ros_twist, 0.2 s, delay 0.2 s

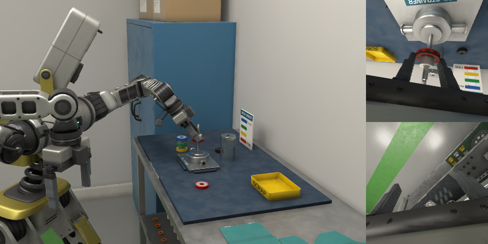R 339 -319 1036, 0 0 -100, 0 100 0, 110. L 427 336 981, 59 18 -79, -28 96 0, 44. Base. Camera 874 -999 1440, -34 90 -28, 93 36 0

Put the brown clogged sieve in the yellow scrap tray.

right_twist: {linear: {x: 0.000, y: 0.000, z: 0.000}, angular: {x: 0.00, y: 0.00, z: 0.00}}
right_gripper: {position: 0.110}
left_twist: {linear: {x: 0.018, y: -0.010, z: 0.182}, angular: {x: 0.01, y: -0.01, z: -0.01}}
left_gripper: {position: 0.034}
cmd_vel: {linear: {x: 0.000, y: 0.000}, angular: {z: 0.00}}
